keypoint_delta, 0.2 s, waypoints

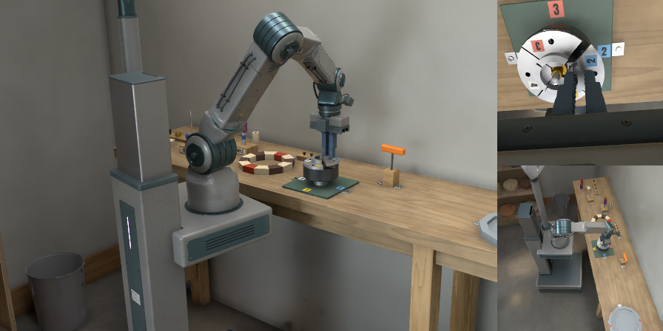R 217 610 1886, -1 100 1, 75 1 -67, 10. Base. Camera 720, -1 32 95, 100 4 0

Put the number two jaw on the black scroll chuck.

R494510506507500493493500507 B500500500
